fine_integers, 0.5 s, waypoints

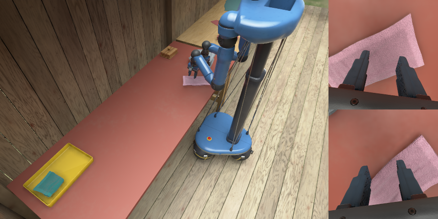R 348 -112 900, 5 0 -100, -100 8 -5, 43. L 369 51 901, 8 -3 -100, 99 -8 8, 45. Base. Camera -253 1422 2055, 39 -57 -73, -84 -54 -3
34839,-11157,89988,-21034,22883,-575,4322,36860,5109,90060,22563,20772,559,4474,0,0,0

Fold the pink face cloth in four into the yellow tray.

36747,-5871,90460,-26062,16410,182,4822,32552,4105,90463,15979,25291,-91,4874,2,7,-1
